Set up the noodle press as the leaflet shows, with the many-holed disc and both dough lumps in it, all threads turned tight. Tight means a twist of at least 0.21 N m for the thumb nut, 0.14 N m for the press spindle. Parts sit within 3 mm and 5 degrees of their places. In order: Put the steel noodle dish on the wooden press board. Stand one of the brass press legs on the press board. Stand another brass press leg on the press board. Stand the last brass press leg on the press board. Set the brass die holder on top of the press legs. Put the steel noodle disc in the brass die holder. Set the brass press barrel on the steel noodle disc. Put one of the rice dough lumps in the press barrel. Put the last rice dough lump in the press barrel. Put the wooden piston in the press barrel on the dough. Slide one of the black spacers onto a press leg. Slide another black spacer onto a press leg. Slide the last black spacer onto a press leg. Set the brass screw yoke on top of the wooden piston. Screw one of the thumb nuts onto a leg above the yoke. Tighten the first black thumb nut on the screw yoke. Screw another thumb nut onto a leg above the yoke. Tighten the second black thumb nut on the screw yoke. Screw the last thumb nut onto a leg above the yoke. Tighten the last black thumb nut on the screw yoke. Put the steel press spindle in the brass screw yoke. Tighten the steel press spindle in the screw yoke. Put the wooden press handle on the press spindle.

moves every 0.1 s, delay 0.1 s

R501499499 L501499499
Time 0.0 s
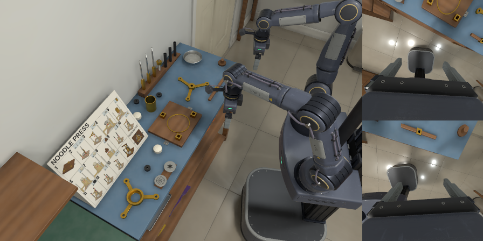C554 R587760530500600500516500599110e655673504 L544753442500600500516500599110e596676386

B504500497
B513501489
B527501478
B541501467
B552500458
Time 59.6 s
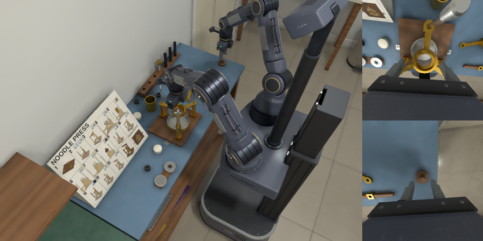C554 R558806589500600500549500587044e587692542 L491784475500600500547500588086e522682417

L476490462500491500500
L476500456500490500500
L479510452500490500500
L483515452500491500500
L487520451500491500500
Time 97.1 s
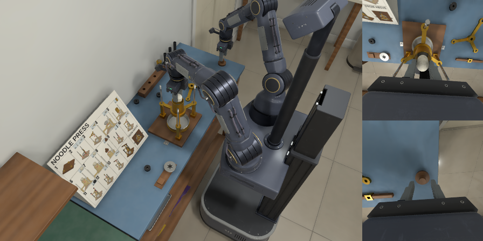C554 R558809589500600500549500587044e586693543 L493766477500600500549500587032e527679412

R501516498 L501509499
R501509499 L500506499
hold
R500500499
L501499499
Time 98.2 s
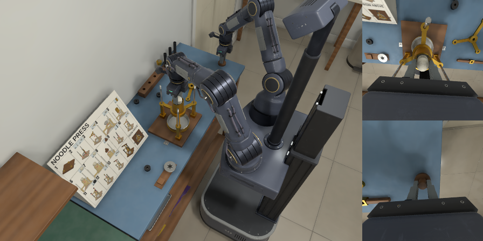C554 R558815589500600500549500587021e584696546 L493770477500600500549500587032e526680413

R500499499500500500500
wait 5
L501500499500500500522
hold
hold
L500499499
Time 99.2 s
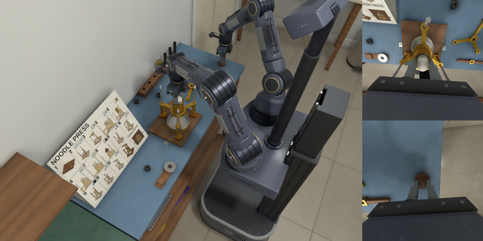C554 R558815589500600500549500587020e584696546 L493770477500600500549500587032e526680413

hold
hold
hold
hold
L498498496
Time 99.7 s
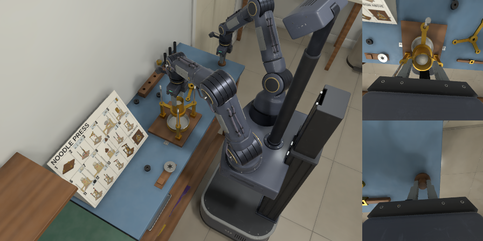C554 R558815589500600500549500587020e584696546 L493770477500600500549500587054e526680413

L496498495500500500460
L497498495500500500460
L500499497500500500460
hold
L501499499500500500460
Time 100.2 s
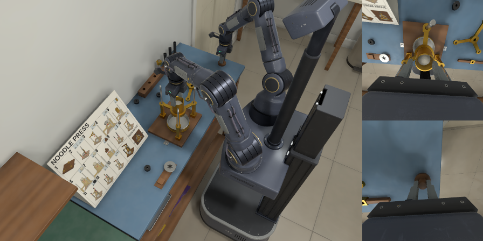C554 R558815589500600500549500587020e584696546 L492770476500600500549500587037e526680413

L500499499500500500463
hold
hold
hold
hold
hold
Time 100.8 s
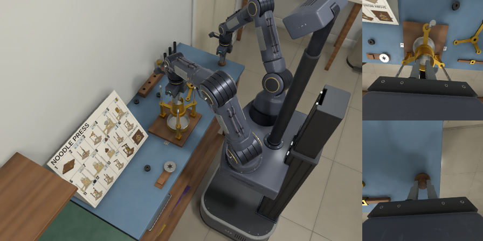C554 R558815589500600500549500587020e584696546 L492769476500600500549500587008e526680413

hold
L501500499
L501504499
L501507499
L500511499
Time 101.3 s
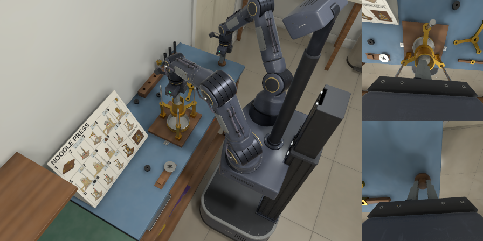C554 R558815589500600500549500587020e584696546 L492771476500600500549500587000e526680413

L500512499
L500509499
L501504499
L501501499
hold
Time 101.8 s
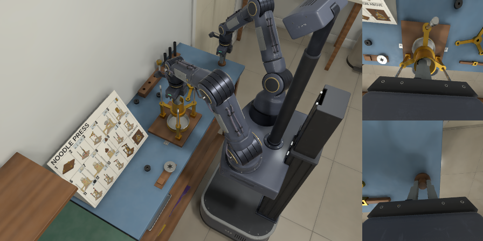C554 R558815589500600500549500587020e584696546 L492775476500600500549500587000e525680414

hold
L501500500
L502500500
L503500501
L503500501
L503500502
L503500502
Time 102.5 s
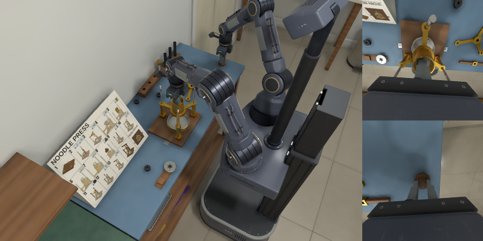C554 R558815589500600500549500587020e584696546 L492775477500600500549500587000e525680415

L503500502
L503499502
hold
L502499501
hold
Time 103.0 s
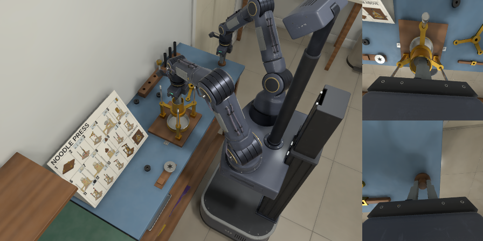C554 R558815589500600500549500587020e584696546 L494775478500600500549500587000e525680416

L501500500
hold
L500498499
L500496498
L499491497
L498487496
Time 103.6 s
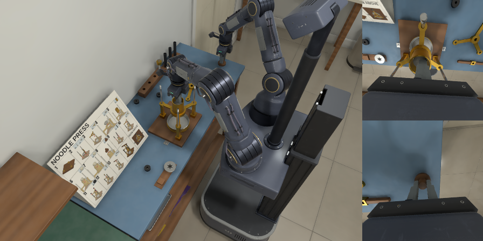C554 R558815589500600500549500587020e584696546 L494774479500600500549500587000e525680416

L498487496
L499491496500500500540
L500495497500500500540
L500498498500500500540
L500499499500500500540
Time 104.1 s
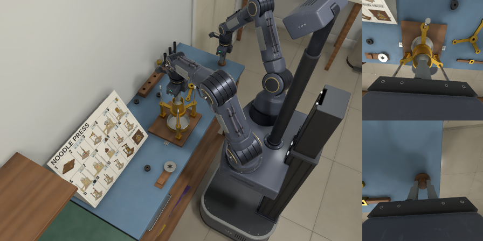C554 R558815589500600500549500587020e584696546 L493769477500600500549500587000e526680413

L500500499500500500540
L501500499500500500531
hold
hold
hold
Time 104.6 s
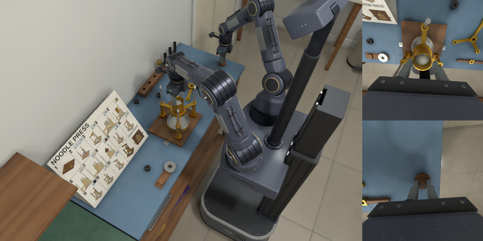C554 R558815589500600500549500587020e584696546 L493770477500600500549500587055e526680413

hold
R501495499 L500495498
R500490498 L499490497
R496482491 L496486492500500500497
R491477483 L492485484
R484474471 L485488472
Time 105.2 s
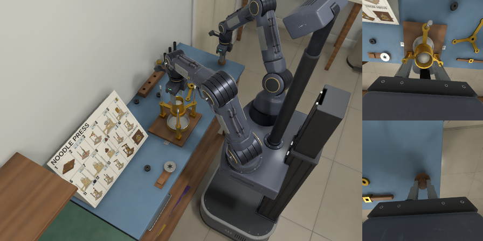C554 R557810587500600500549500587020e585694544 L492766476500600500549500587055e527679412

R478475462 L480493462
R474475456 L476498455
R472476454 L474500453
R472476454e500487474 L474501452
R472476454 L474501452
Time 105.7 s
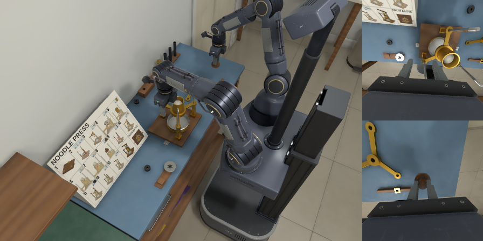C554 R544797567500600500549500587020e587685531 L480763455500600500549500587052e529679401

R471476453 L474501451
R471477453 L474501451
R471477454 L474501452
R471476453 L474501452
R472476454 L476500457
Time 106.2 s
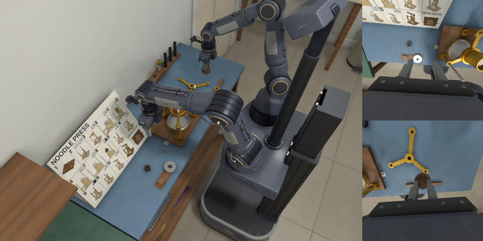C554 R529785543500600500549500587020e587680520 L466764430501600500549500587052e529679393

R472476453 L479500462
R473476454 L486500473
R473477454 L492500483
R473476453 L497499492
R474476452
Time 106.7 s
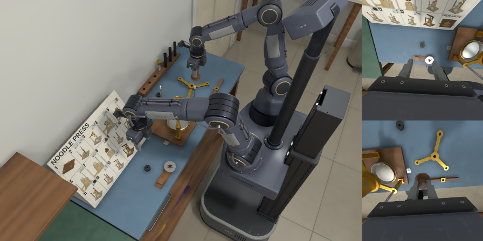C554 R514773519500600500549500587020e584679512 L457765415501600500549500587052e527680391

R475476452
R475477451
R477480451
R478483450
R481490454
